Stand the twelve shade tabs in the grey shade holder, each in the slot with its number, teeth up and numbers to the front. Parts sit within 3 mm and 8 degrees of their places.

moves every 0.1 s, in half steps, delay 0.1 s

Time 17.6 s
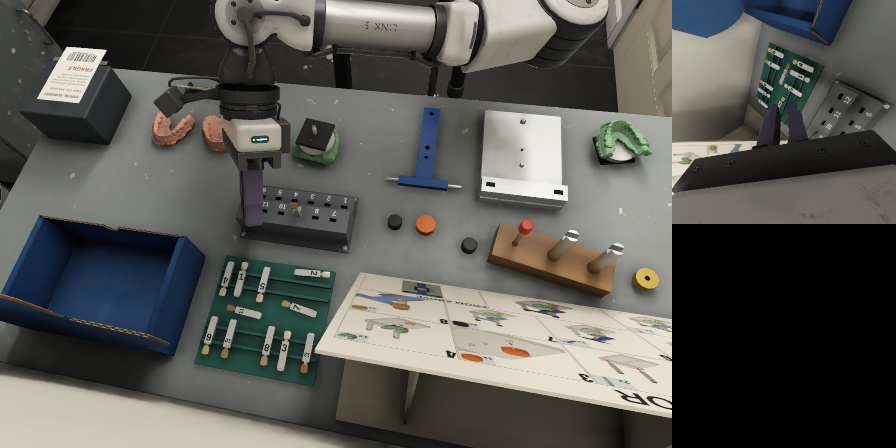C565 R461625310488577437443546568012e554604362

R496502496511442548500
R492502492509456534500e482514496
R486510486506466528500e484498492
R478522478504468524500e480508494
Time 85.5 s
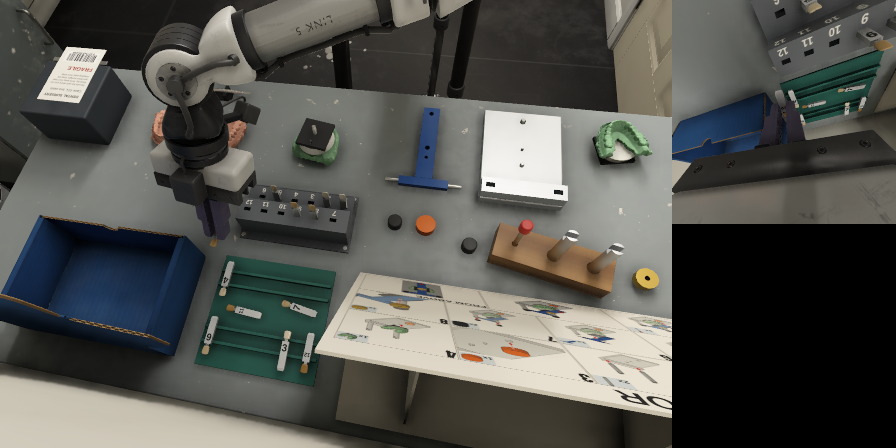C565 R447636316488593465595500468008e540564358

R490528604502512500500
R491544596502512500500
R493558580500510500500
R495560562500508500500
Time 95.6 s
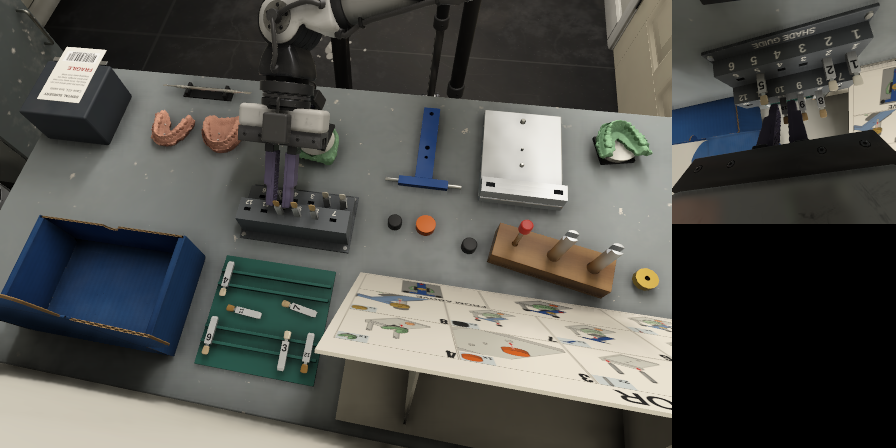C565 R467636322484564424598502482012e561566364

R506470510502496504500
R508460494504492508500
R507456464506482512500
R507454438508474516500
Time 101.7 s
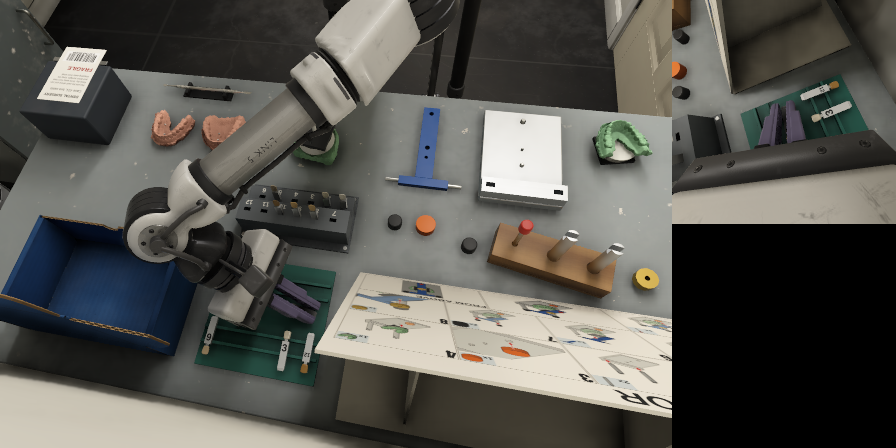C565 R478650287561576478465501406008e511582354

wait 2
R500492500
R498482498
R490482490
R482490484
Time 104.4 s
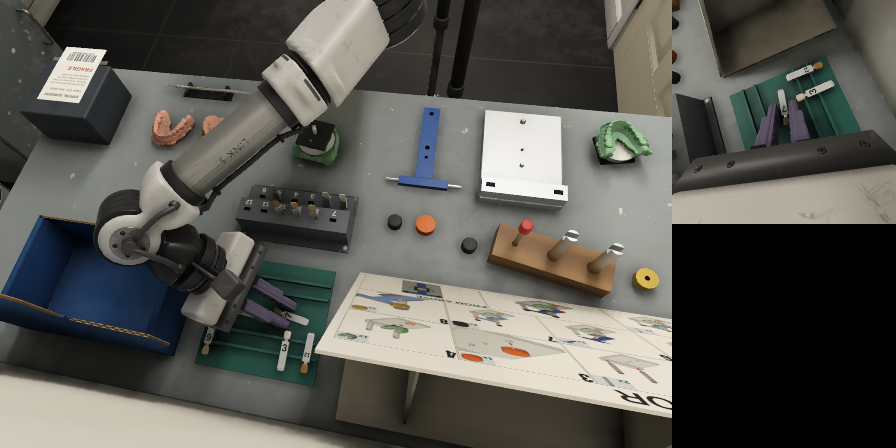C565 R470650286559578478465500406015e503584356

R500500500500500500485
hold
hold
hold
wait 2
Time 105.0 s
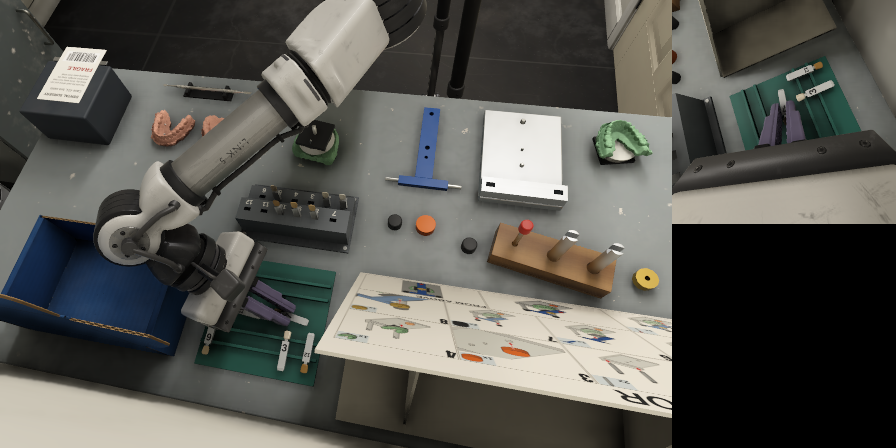C565 R470650286559578478465501406008e502584356

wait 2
R500486500
R502472500502500500500
R502456504504506500500
R504450506506514500500
R506438512510526498500
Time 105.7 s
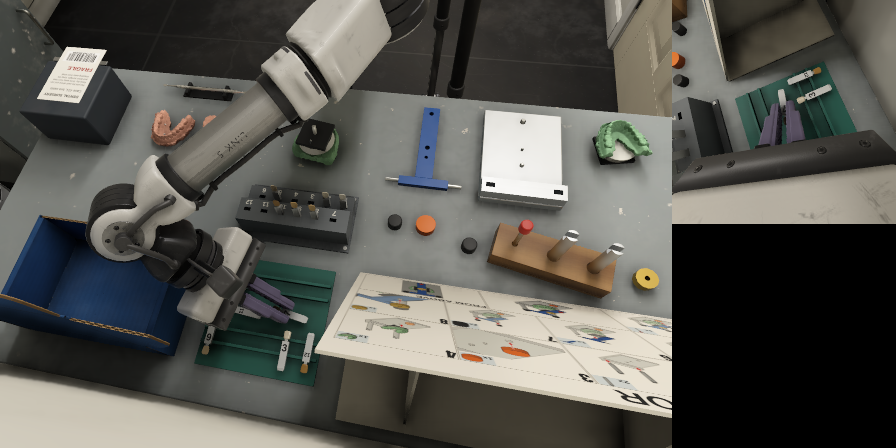C565 R470644286558578478462502407008e505579355

R510428516514532496500
R512424526516536496500
R516426530516538496500
R521436534516538494500
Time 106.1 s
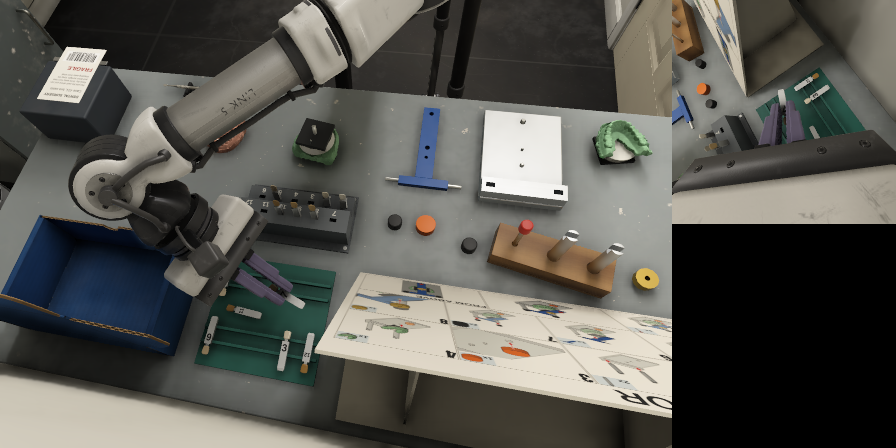C565 R472630290554579473443511419008e517567355

R521448536514538494500
R519464536514536494500
R516476532514536494500
R512490522514536492500
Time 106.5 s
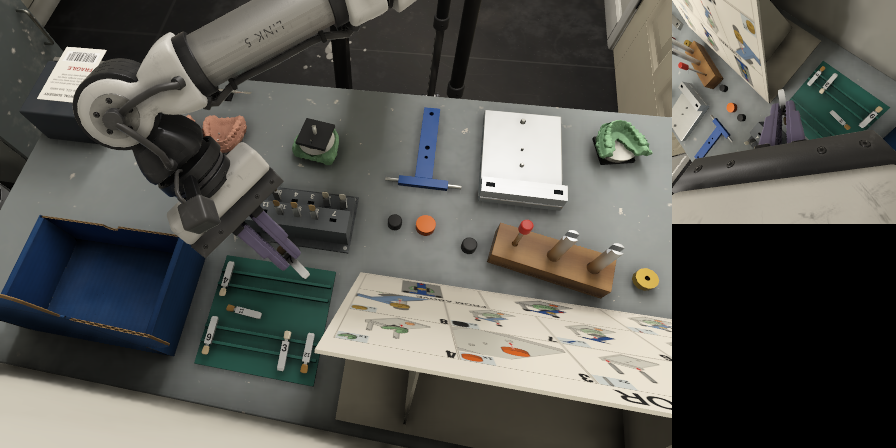C565 R476620297549581467424520438008e528559357

R508496514514540492500
R504500506518552486500
R500500502524568480500
R498500500528586472500
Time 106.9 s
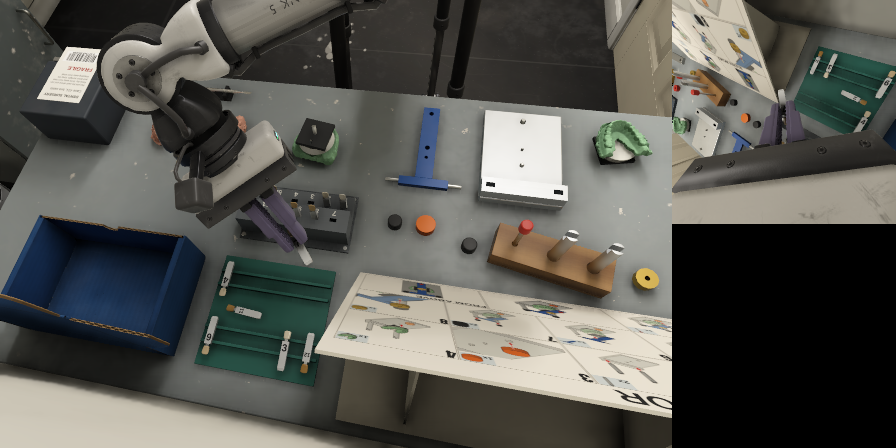C565 R478619300543581461411532468008e534556359

R498500500529598466500
R500500500527604460500e542502507
R500500500525606456500
R498502500523606452500e546520503
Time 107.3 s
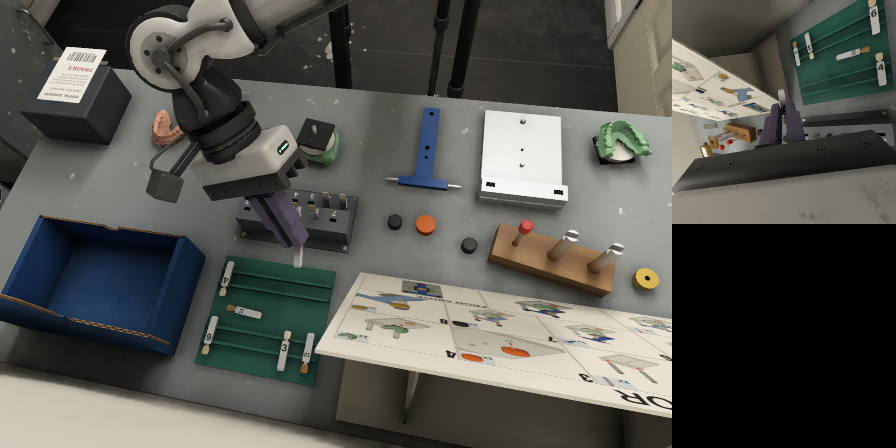C565 R477619300532581450423553535008e542555361

R498498500519606448500
R498500500515604446500e540504509
R498500498511604444500e540504511
R498500500509604442500e540508511
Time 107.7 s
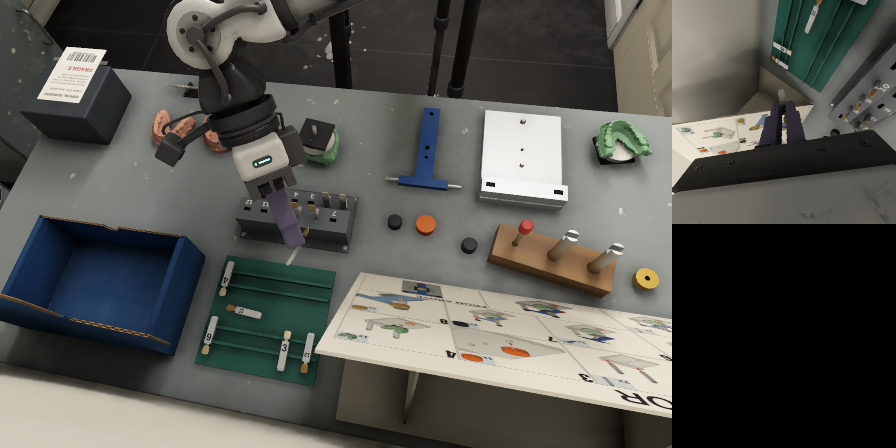C565 R477619300520578441487562577008e550556363

R498500500505602438500e540510511
R498498502499600436500e536504513
R496500502497596436500e536506513
R498498500495586440500e530494516
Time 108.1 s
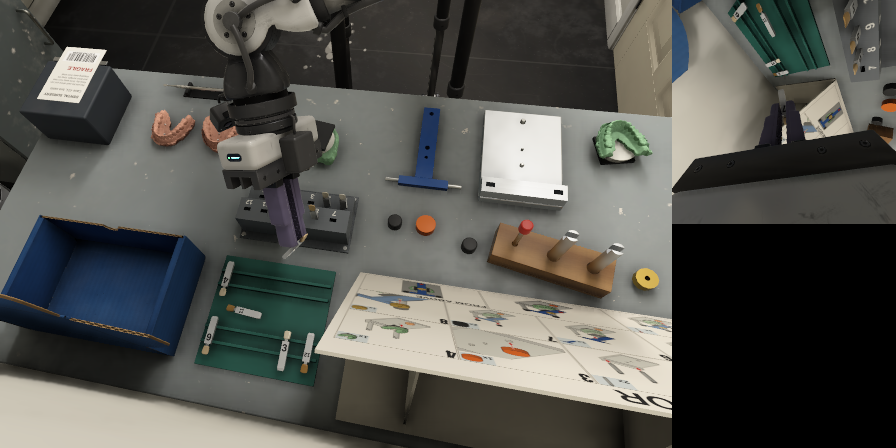C565 R476619300507573432563549560008e558557365

R500500502493574448500e530508512
R502500508491556460500e530508512
R506504514492542470500e528502514
R514508530492534476500
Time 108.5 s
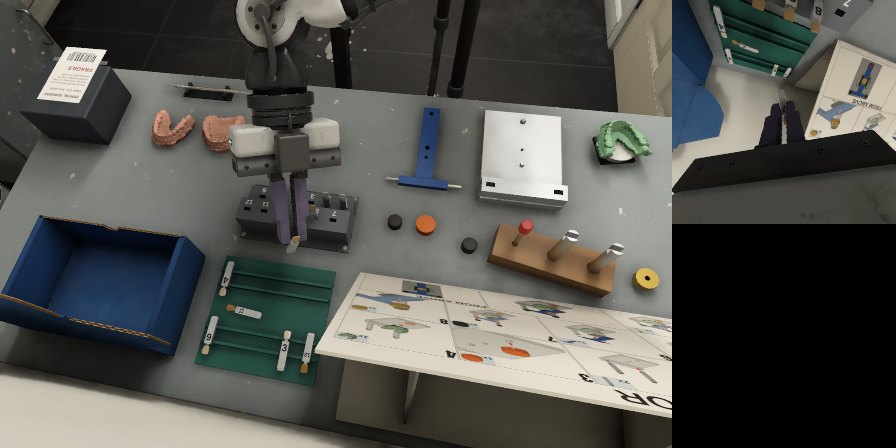C565 R476619301497569428595525519008e563557368

R525518546492532478500
R535532559492532478500e554516529
R537542563492532478500e556534527
R533546556492528480500e544530523
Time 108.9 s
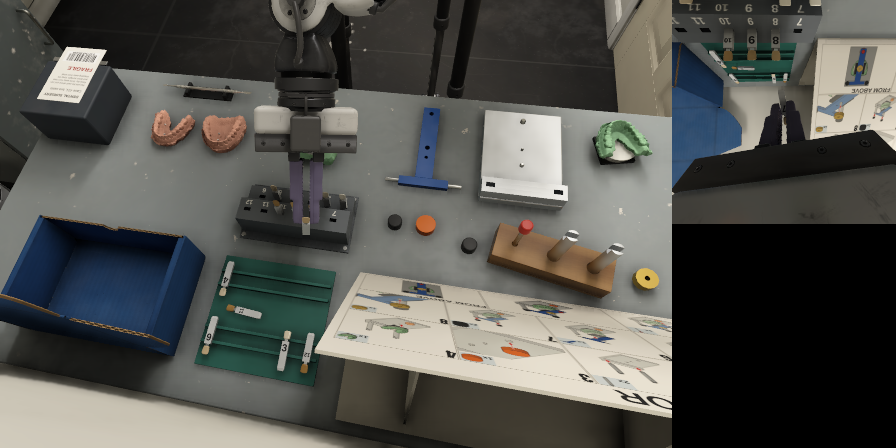C565 R481623311490566425599510496008e573559373

R525542542494522484500
R514534526496512490500
R506526512
R502516502500500498500
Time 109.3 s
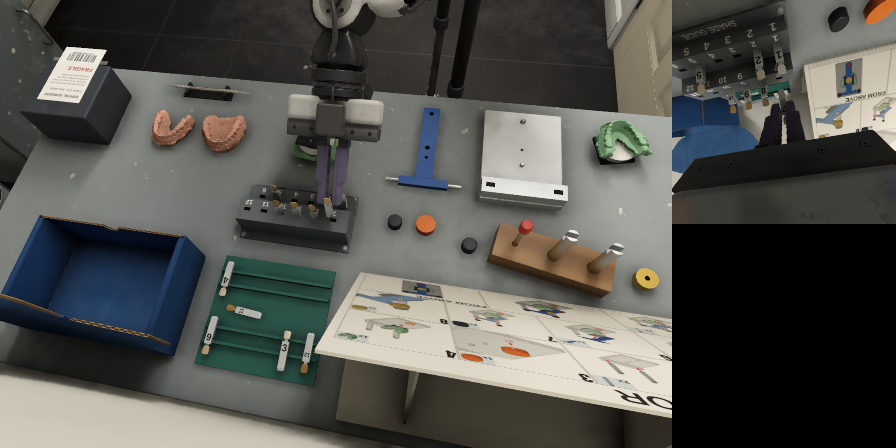C565 R485630318486563424598501483008e577561376

R500508500
hold
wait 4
R500502500
R500504500
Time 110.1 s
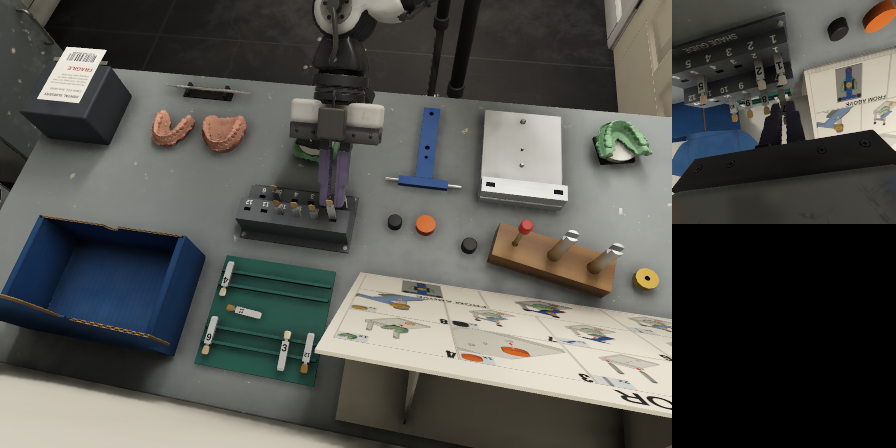C565 R485632318487563424598500483008e577562375

R500506500
R500508500
R500510500
R500510500
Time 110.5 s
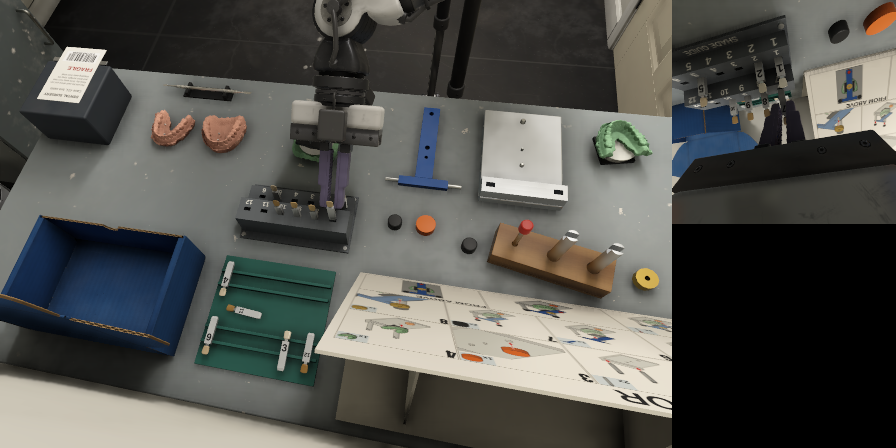C565 R485633318487563424598500483008e577563375

R500512500
R500514500
R500514500
R500512500
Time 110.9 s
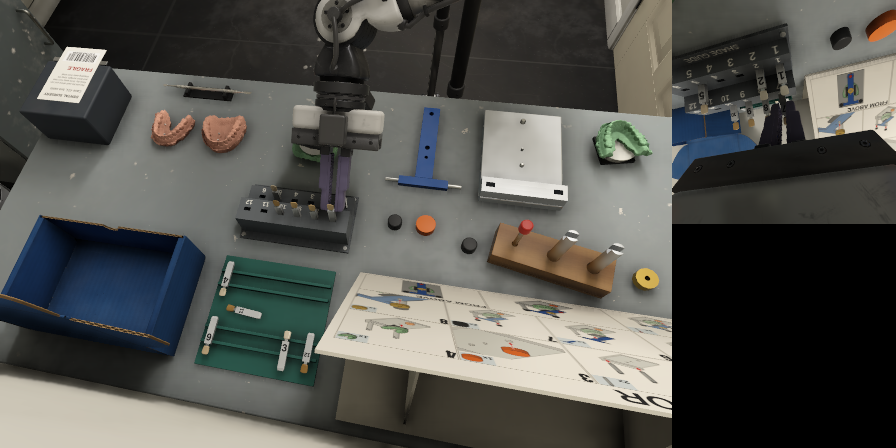C565 R485636318487563424598500483008e577565374

hold
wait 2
R500500500500500500510
R500500500500500500507
hold
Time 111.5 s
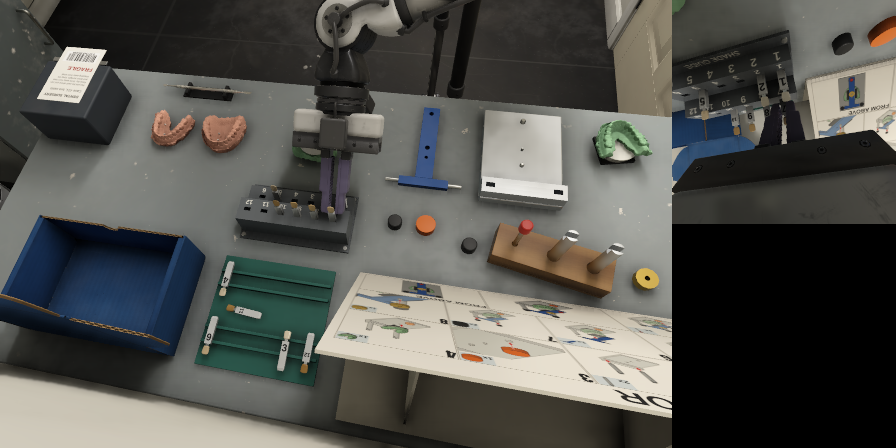C565 R485637318486563424598500483008e576565374

hold
hold
hold
R500496504
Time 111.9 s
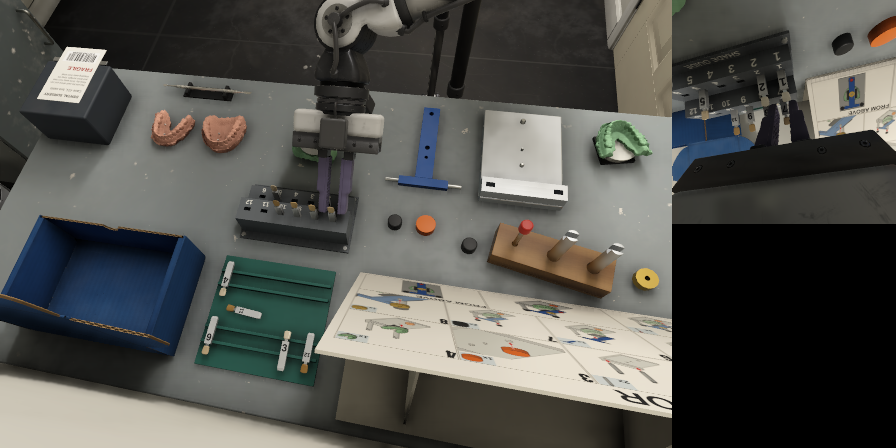C565 R485637318486563424598500483015e576565374

R502486512
R500476516504494504500
R494470512512486508500
R484470502518476512500
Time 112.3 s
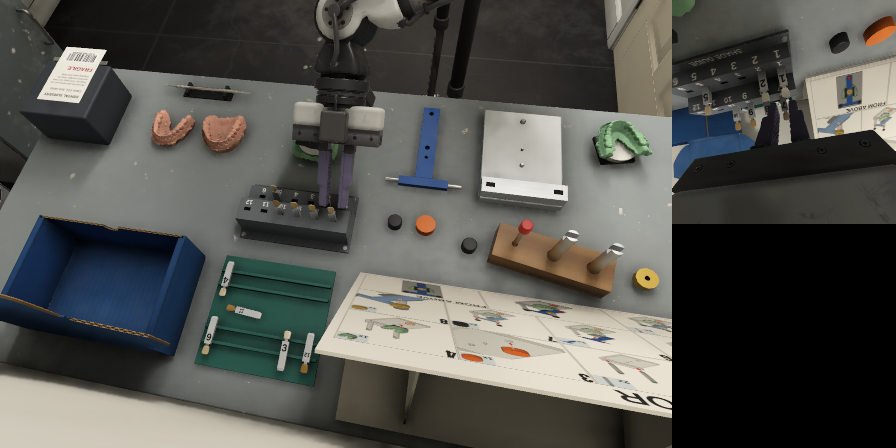C565 R486633321487564425599502485015e576563375

R480472492522470514500
R476476486522466514500
R474480480522466514500
R470484476520466512500
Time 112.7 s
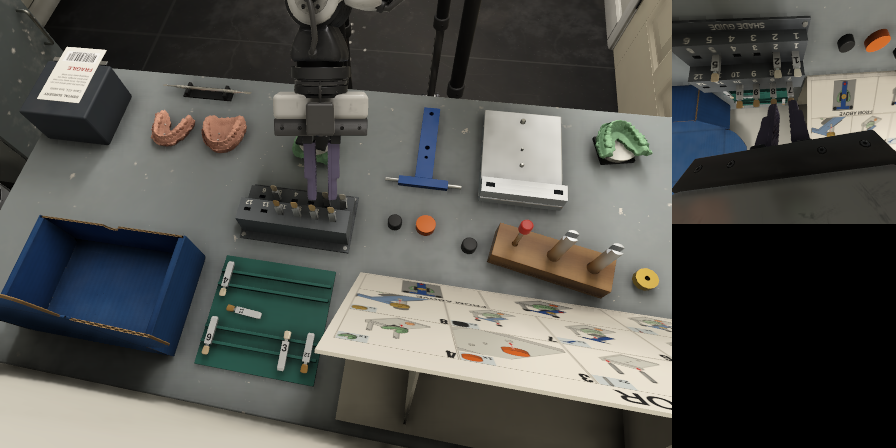C565 R482628319496574433599511507015e569562370

R470488470518464510500
R468494468518464510500
R465498465518464510500
R463502463516462508500
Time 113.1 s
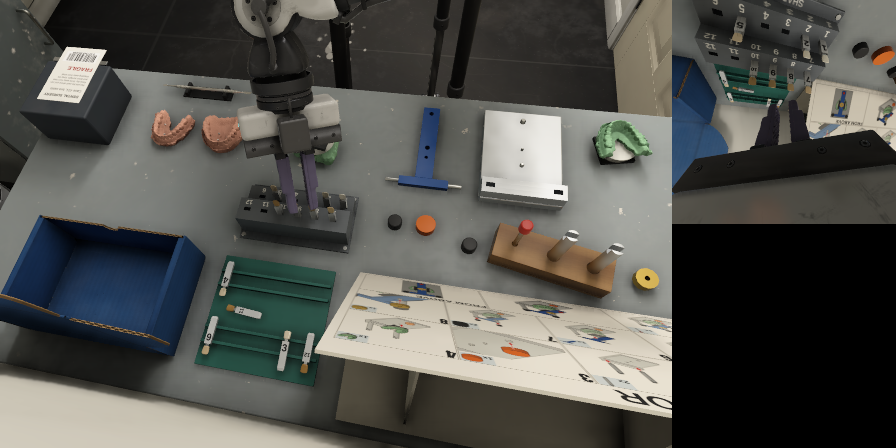C565 R476627313506583444593515533015e558563363

R463506461514462506500
R463512461514462506500
R465516459514462506500
R465522459512462504500
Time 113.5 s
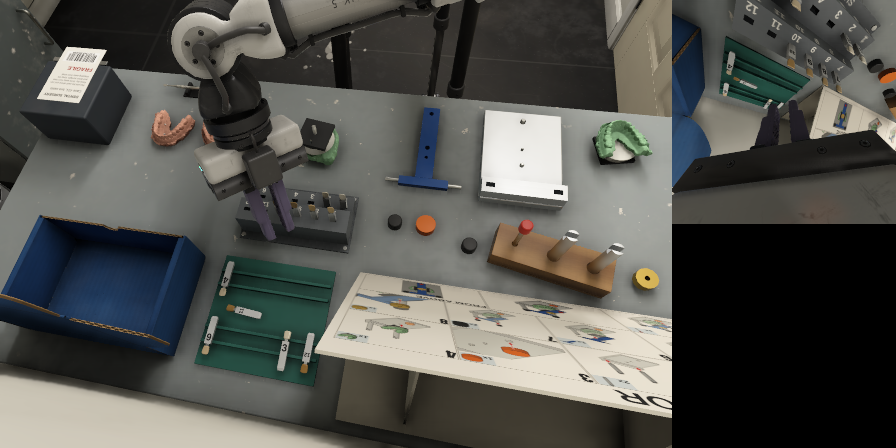C565 R468628305516589457581514558015e542567358

R465526459512460504500
R465530461512460502500
R467532460510460500500
R469534462508460500500
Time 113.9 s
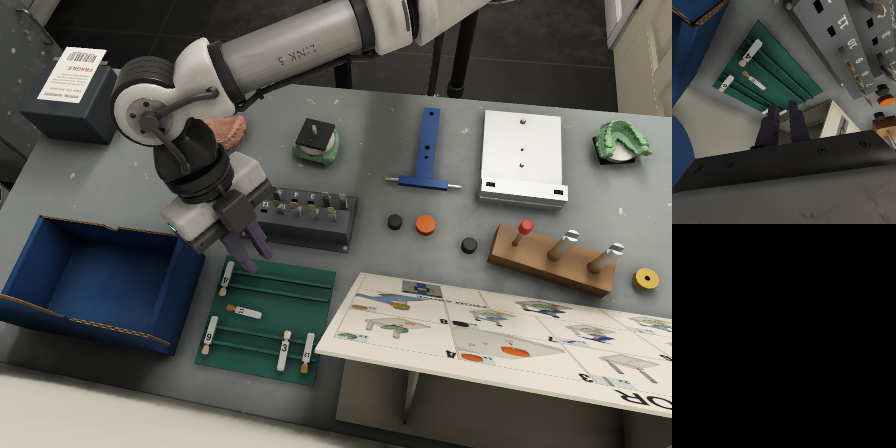C565 R462634297525592471562508578015e525573354

R473534464508460498500
R478536468508462498500
R480536472508462496500
R484536478506470496500
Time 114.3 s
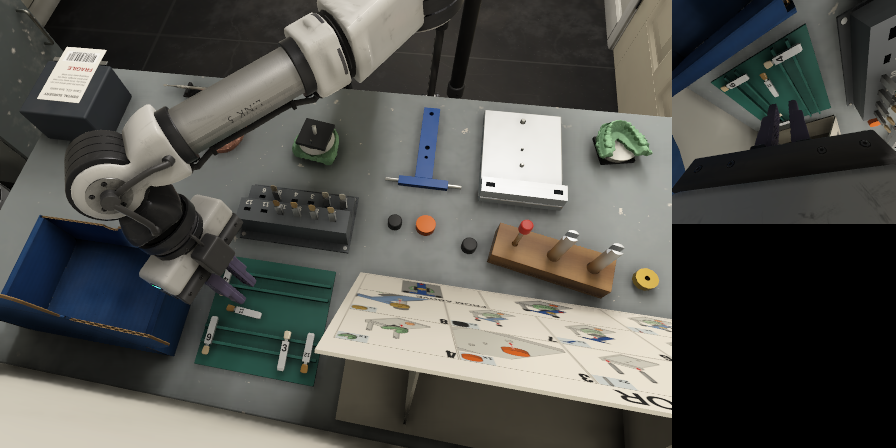C565 R456641290533593485538502592015e505580355

R488532486502480498500
R496522490
R500512494
R500504498500500500500
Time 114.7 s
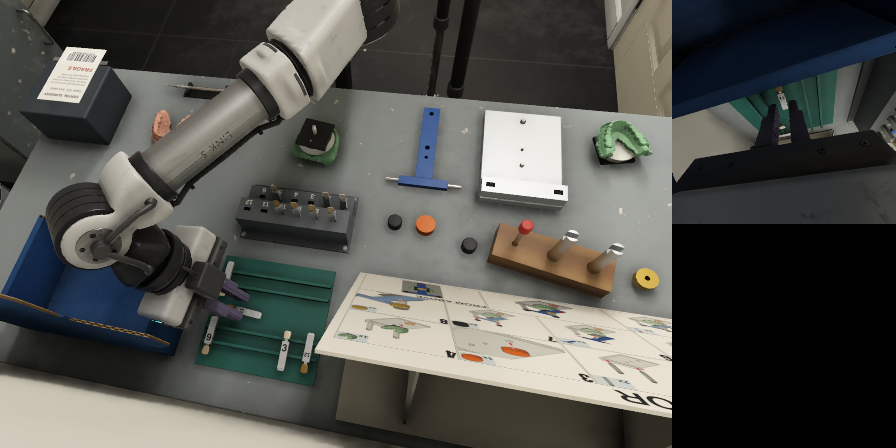C565 R454647288536593491526499597015e496584358

R500502500
hold
hold
hold
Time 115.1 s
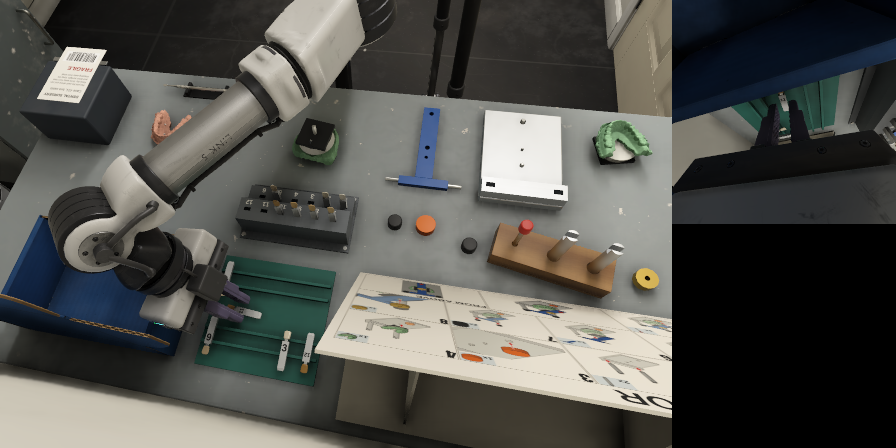C565 R454648288536593491526499597015e496584358

hold
R496504502
R494508502
R492514502
R496514502500498498500
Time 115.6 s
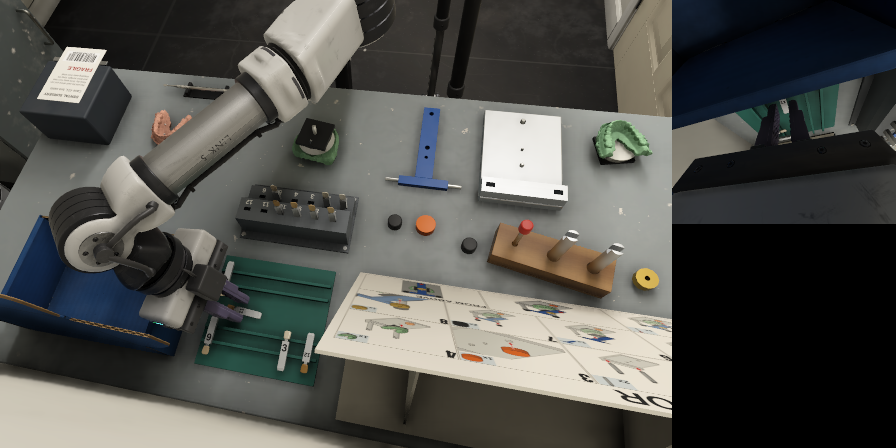C565 R454649288536593491526499597015e495585358

R498514502
R500510500500500500500
hold
hold
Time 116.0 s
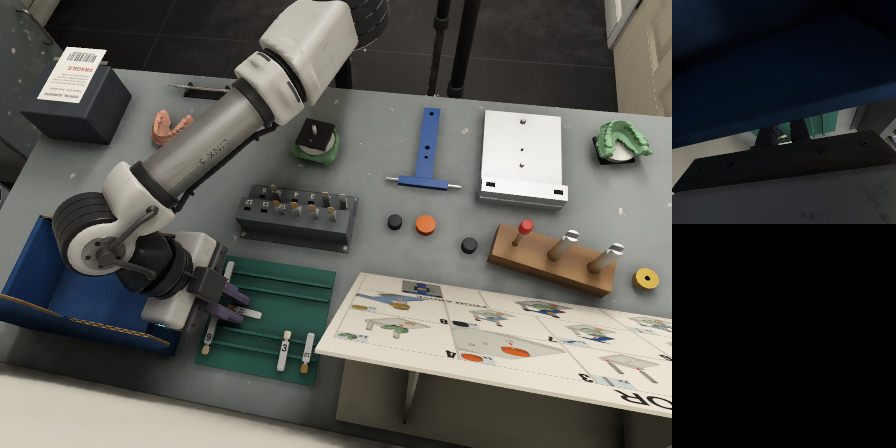C565 R454651288537593491526499597015e494586358

hold
R498500500500500500485
hold
hold
hold
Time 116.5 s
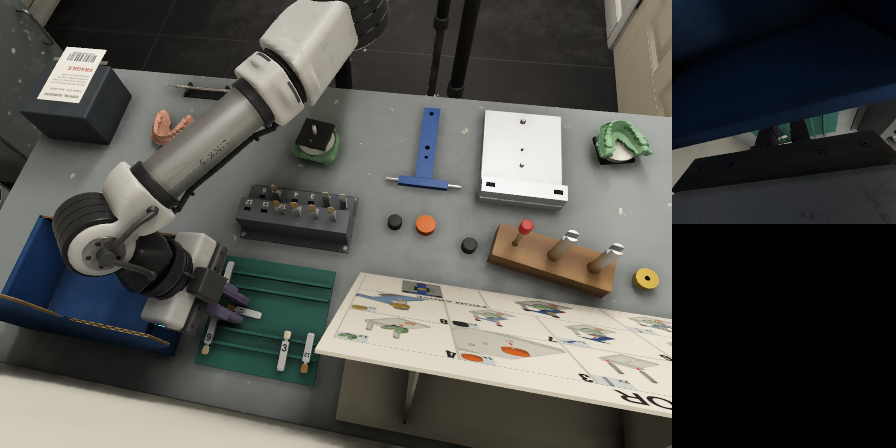C565 R453651288536593491526499597010e493586358

hold
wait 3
R500488500
R500476502498498500500
R502468504490492504500
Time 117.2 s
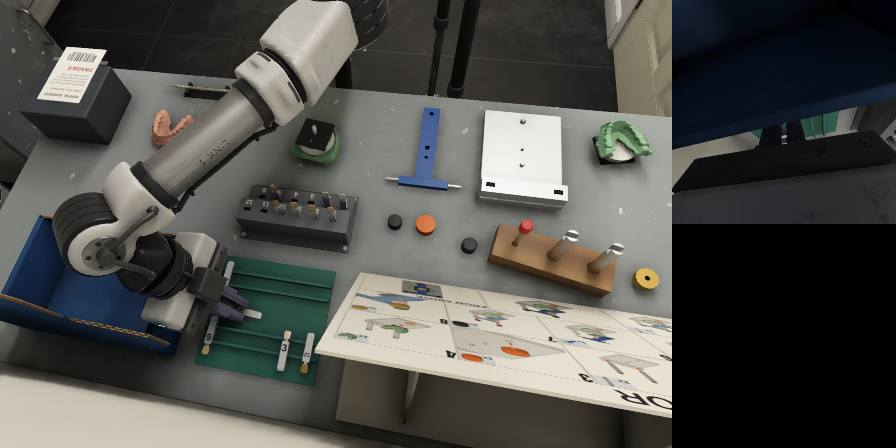C565 R453650288537593491526499597008e494585358

R502470506480484506500
R504476506474480510500
R502484508472478512500
R504488510472476514500e566494489
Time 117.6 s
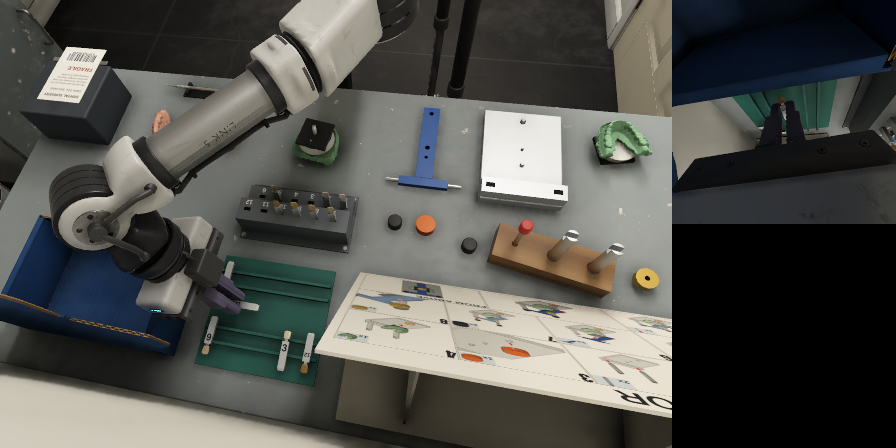C565 R454644289533593482515514598008e506580355

R502488514472476516500e560492491
R502488516472476516500e558490495
R502486516472476516500e552490497
R504488518474476518500
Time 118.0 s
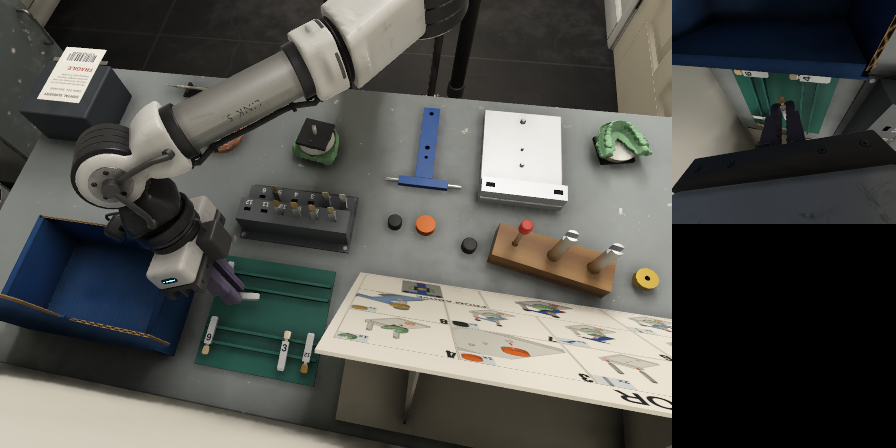C565 R454642292527591469496534594008e518578354

R504488520474478518500
R504486524474478520500
R504486526474478522500
R506486526474478522500
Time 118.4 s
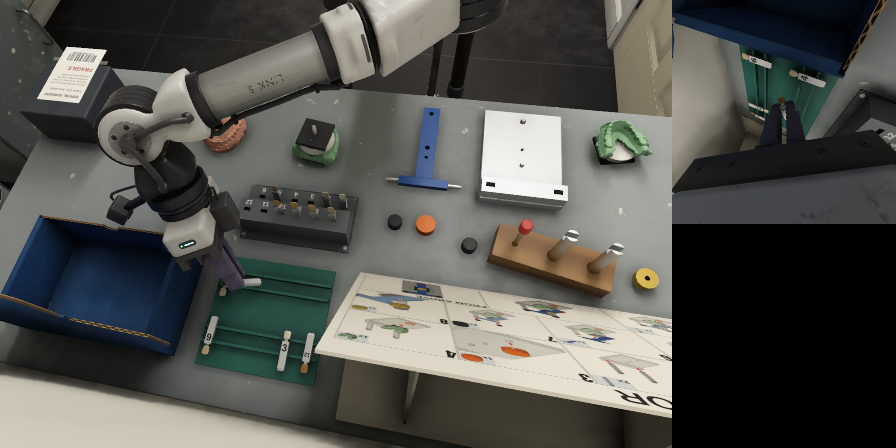C565 R455639296521587456476548584008e528577354

R504488526476478522500
R504486528476480524500
R504488530476480526500
R506488530478480526500
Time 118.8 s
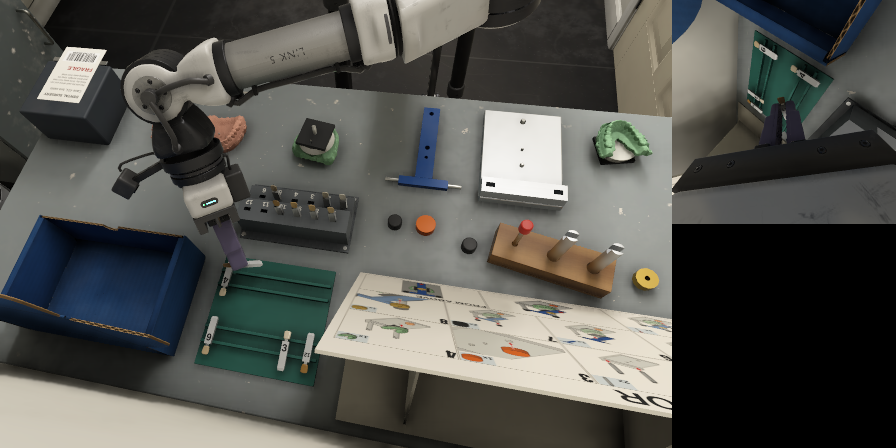C565 R456636302514582444456556570008e536577355

R506488530478482528500
R506488528478482528500
R506488530478482528500
R506490528480482530500
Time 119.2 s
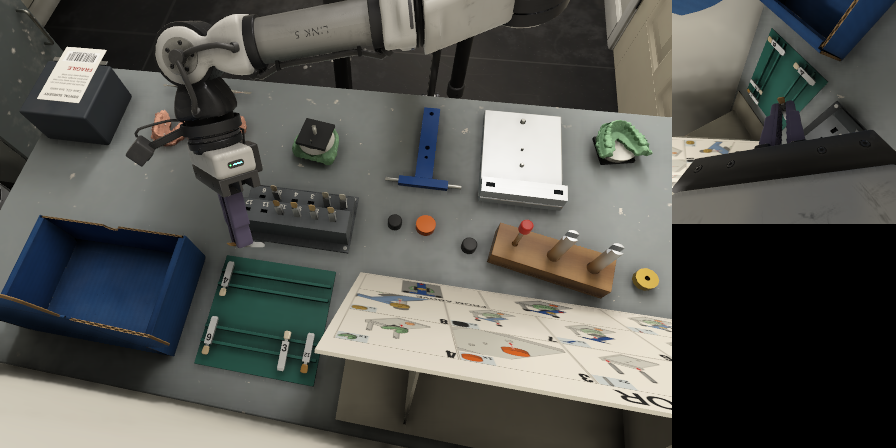C565 R457633308507574433437555555008e543580356

R506490528480484530500
R506492526480486532500
R506492528480486532500
R506494526482486532500
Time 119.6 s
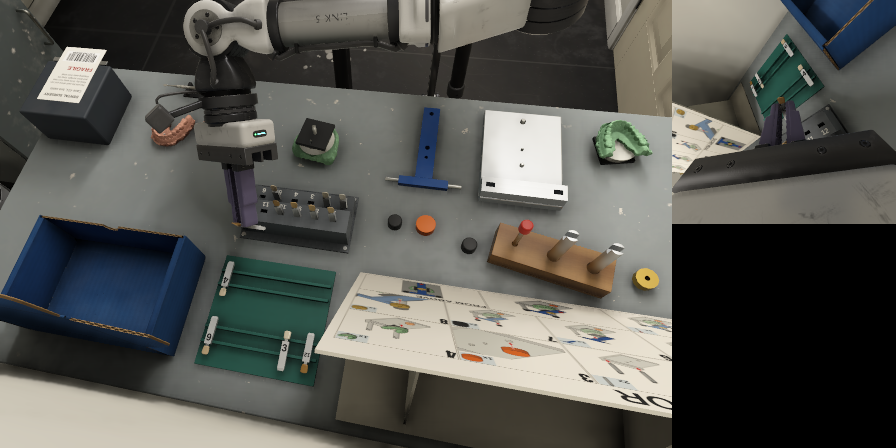C565 R458631313499565424421546540008e549585358

R506494524482486532500
R506496520483488534500
R506496518485490534500e524510510
R506498516485490534500e522490506
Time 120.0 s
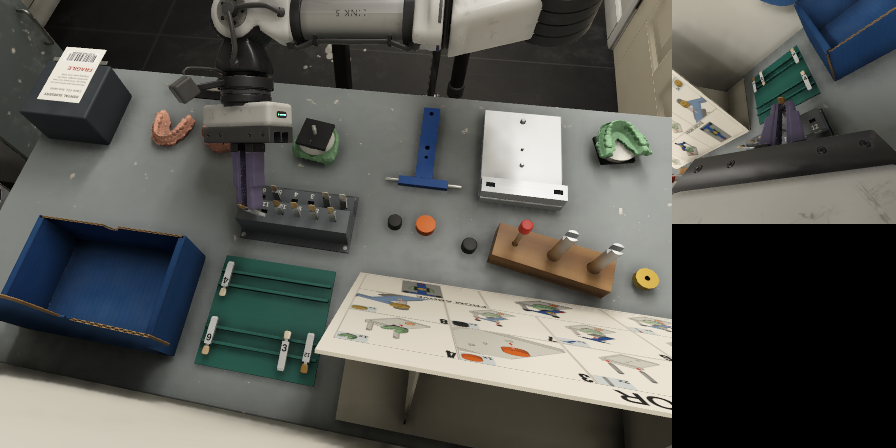C565 R459629318493555417408529527008e554591360

R506498516485492536500e518476506
R506502514487494536500e514472506
R504500512487494534500e494418498
R502506510490496524500e474396494
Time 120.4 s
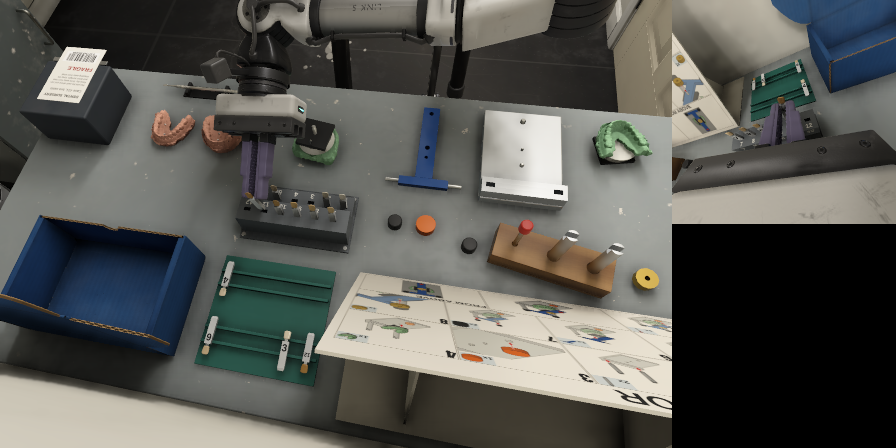C565 R460629321485543411402508520008e556582360

R502506506494498516500e466402497
Re478446500
R502506500
hold
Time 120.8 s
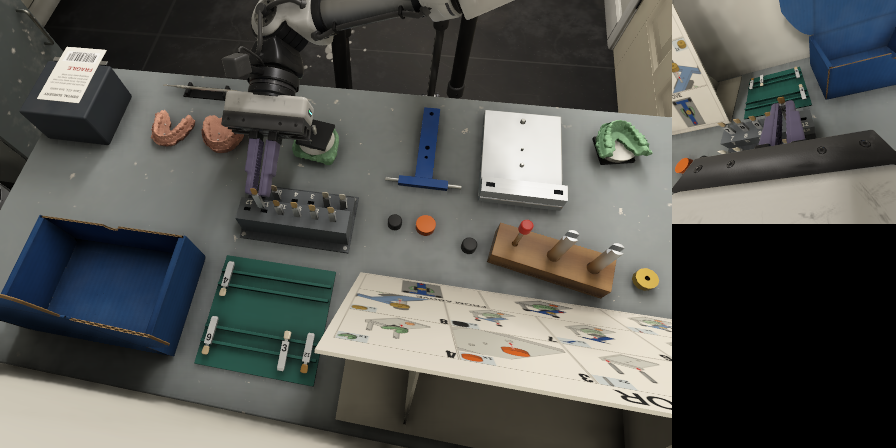C565 R461630322483539409402499519008e552569360

hold
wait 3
R500502500500498500500e492494498
R500506500e488492498
R498508500e486490498
